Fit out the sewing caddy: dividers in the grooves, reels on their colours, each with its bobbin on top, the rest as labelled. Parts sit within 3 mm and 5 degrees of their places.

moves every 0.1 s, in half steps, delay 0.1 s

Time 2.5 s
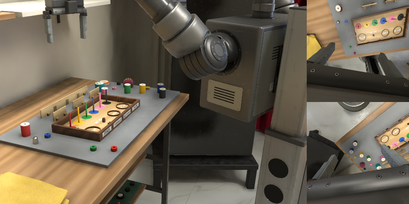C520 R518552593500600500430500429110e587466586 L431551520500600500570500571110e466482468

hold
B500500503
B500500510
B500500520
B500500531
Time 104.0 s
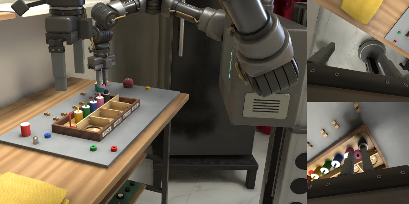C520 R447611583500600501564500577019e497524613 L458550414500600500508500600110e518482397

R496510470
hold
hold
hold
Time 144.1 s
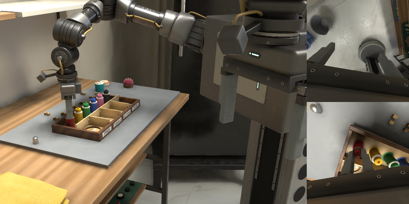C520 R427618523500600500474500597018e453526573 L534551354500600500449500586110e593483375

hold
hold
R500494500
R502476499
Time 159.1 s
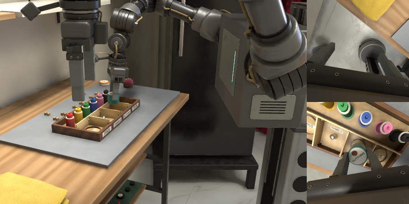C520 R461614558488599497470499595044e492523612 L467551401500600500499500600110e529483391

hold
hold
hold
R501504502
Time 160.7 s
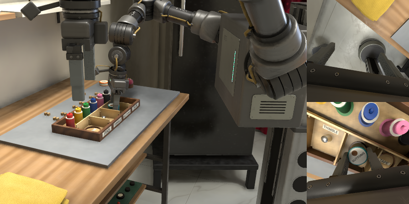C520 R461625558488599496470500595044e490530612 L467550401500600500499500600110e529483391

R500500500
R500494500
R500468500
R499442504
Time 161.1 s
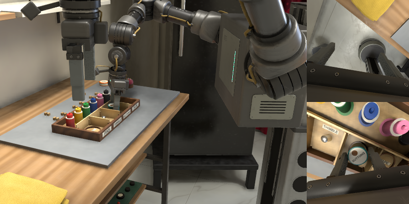C520 R462625558488599496470500595052e490529612 L467550402500600500499500600110e529483391

R494440521500502500500
R491458543500504500516e527470531
R484476573501508502500
R478482596501510502500
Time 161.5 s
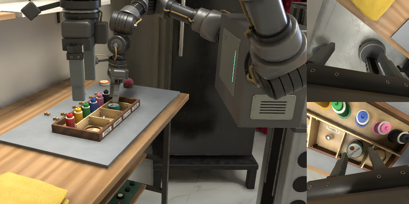C520 R460614564488599497472500596057e496523618 L467550401500600500499500600110e529482391

R474488610501512502500
R475492612501512502500
R475496612501512502500
R474496610501510502500e541506547
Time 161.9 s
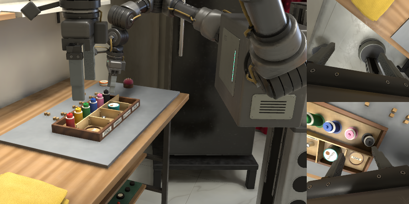C520 R456612583486599497479500598068e503524629 L467550402500600500499500600110e529483391

R474498610499512503500e539506542
R474500610499512504500e536508537
R475504612501512504500
R474506610501510504500
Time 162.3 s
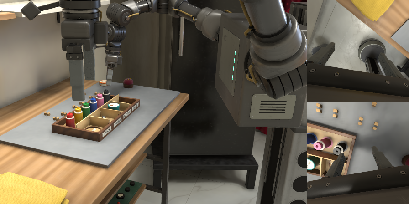C520 R450612606485599498487500599068e511526638 L467550401500600500499500600110e529482391

R476508610501512502500
R474510610501512502500
R474512610501512502500
R474514610501512504500
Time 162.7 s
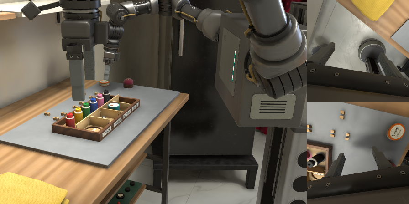C520 R445613628483599499495500600068e514529642 L467550402500600500499500600110e529482391

R475520606501512504500
R476526597501510504500e484538495
R482530572501506502500e480540492
R490530546501504502500e485534494
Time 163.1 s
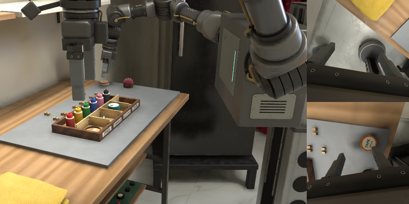C520 R439618652481598500503500600068e511537641 L467550402500600500499500600110e529483391

R494518519
R500508506
hold
hold
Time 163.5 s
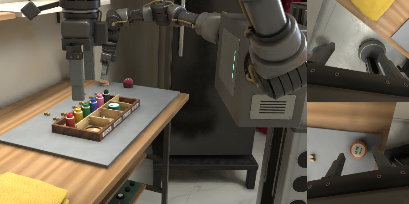C520 R439621656481598501504500600068e510539641 L467550402500600500499500600110e529483391

hold
R498518501
R498534501
R498542501
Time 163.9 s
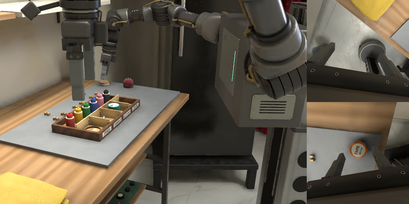C520 R439622656481598501504500600068e510540641 L467550402500600500499500600110e529483391

R498536501
R500522500500502500500
hold
hold
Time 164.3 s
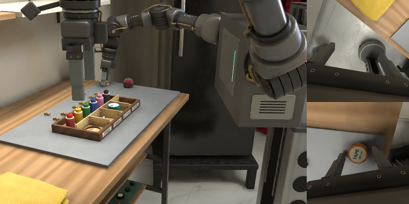C520 R438630656481598501505500600068e509544640 L467550402500600500499500600110e529483391

R500498500500500500460
R500500500500500500460
R500500500500500500460
R500500500500500500460
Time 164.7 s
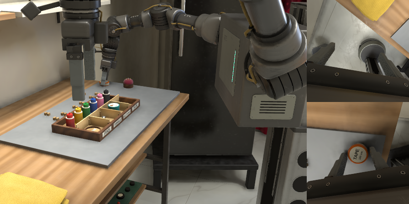C520 R438630656481598501505500600051e509544640 L467550402500600500499500600110e529483391

R500500500500500500490
R502500499500500500490
R502498499500500500490
R503486495500498500500
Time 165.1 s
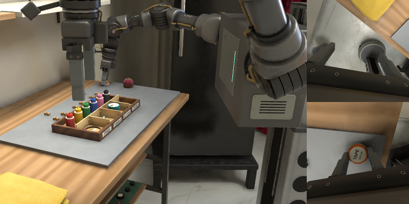C520 R438630656481598501505500600046e509544640 L467550402500600500499500600110e529483391

R507474483
R517468456500494500500
R529470429500490500500
R534474408499488498500
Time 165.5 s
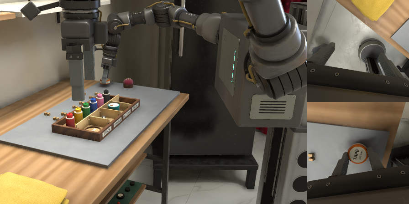C520 R441624648481598501501500600046e514540644 L467550402500600500499500600110e529483391

R538476399497488499500
R539478396497486499500
R543482395500486500500e513484506
R542484393500486500500e501482497
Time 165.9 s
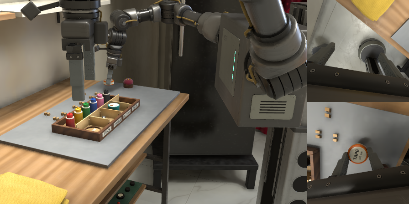C520 R448620630481598499493500600046e518538647 L467550402500600500499500600110e529483391

R541484391499486498500
R540486394497486499500
R540488394499486498500
R542490393499486498500
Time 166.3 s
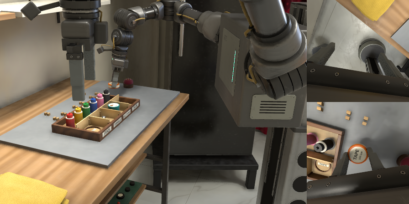C520 R458617606481598497483500598046e517535645 L467550402500600500499500600110e529483391

R542492393499486498500
R541496395497486499500e463484464
R536500401498488501500e459484461
R529506423500490500500e463490464
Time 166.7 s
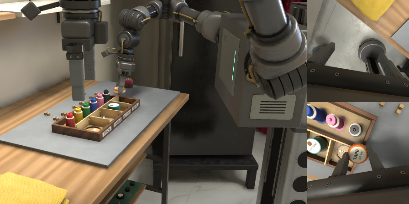C520 R465616587481598495474500597046e511533640 L467550402500600500499500600110e529483391

R520512447
R510510473499496498500
hold
hold
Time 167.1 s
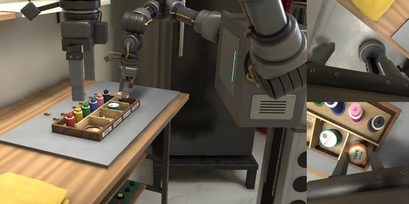C520 R468618578482598495470500595046e505532634 L467551401500600500499500600110e529482391

hold
hold
R500506500
R498514501
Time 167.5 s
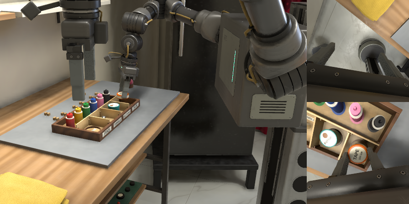C520 R468618578482598494470500595046e505532634 L467550402500600500499500600110e529482391

R500532500
R500548500
R500548500499500503500
R501534502
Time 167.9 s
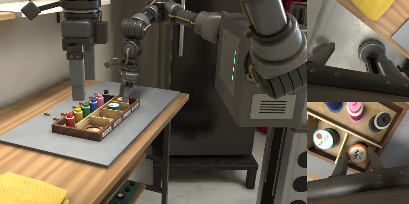C520 R468626578482598494470500595046e504537634 L467550402500600500499500600110e529482391

R501516502
hold
hold
hold
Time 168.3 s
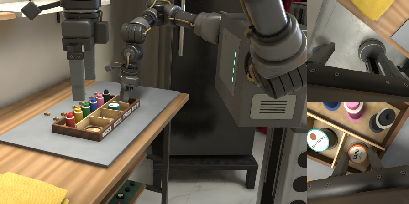C520 R468628578481598494470500595046e504539634 L467550401500600500499500600110e529482391

R500502500499500498510
R500502500499500498509
hold
hold
R502496499
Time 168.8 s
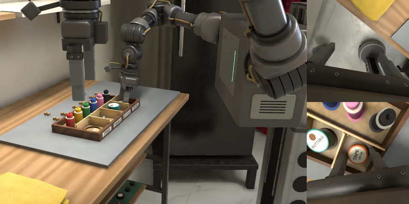C520 R468628578482598494470501595055e504539634 L467550402500600500499500600110e529483391

R502478499
R501460502
R499452509
R500456519e522468514
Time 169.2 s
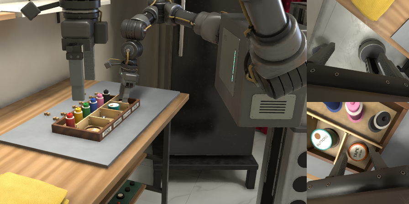C520 R468623578482598494470501595055e505537635 L467550402500600500499500600110e529482391

R500466549
R501476578502500499513
R502484601501500497500
R501486609501500496500
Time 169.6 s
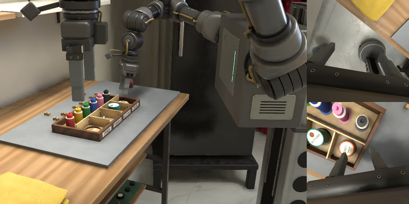C520 R468616592482598494470500595063e515533643 L467550401500600500499500600110e529483391

R502488611503500495500
R502490611503500495500
R504494611504500492500e547496526
R502496611503500491500e532486514
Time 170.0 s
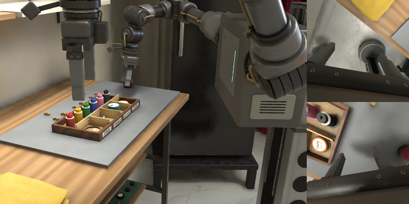C520 R469614612486599495470501595068e525535650 L467550401500600500499500600110e529483391

R502496611505500490500e525488511
R502500613505502490500e515498508
R504504611504502488500
R502508601504500488500
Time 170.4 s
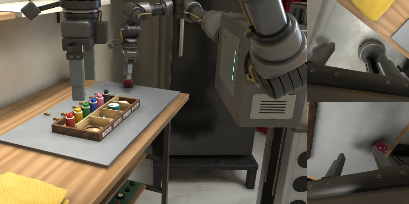C520 R469614638494600497471501596068e531534653 L467550402500600500499500600110e529482391

R503512579505500490500
R501516552506500492500
R500510525
hold
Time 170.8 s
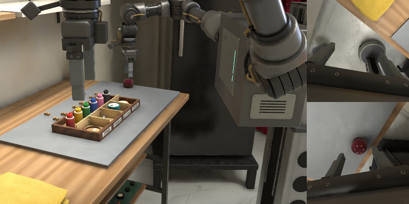C520 R470617650500600500471500596068e528534652 L467550402500600500499500600110e529482391

R500500500
hold
hold
R499528498
R499554498
